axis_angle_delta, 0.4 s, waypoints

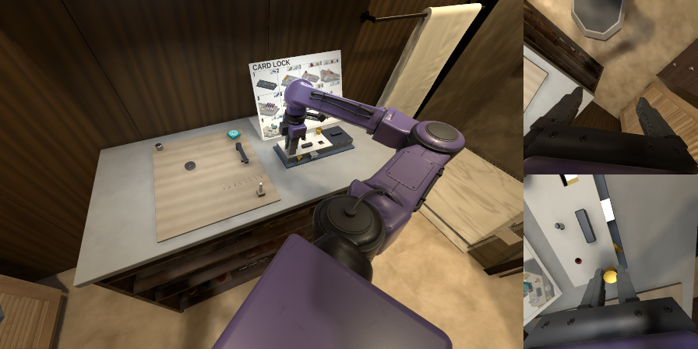R 338 -556 68, 0 0 -100, -79 61 0, 23. L 409 190 228, 0 0 -100, 0 100 0, 94. Base. Head -53 49. Camera 98 -62 550, 39 -52 -76, -80 -60 0

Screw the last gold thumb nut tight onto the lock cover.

right position: -0.1 0.0 0.1; rotation: -0.01 0.01 -1.00 60.0; gripper: 0.0
left position: -0.1 0.0 0.0; rotation: -0.43 -0.83 0.35 0.1
base: 0.0 0.0 0.0
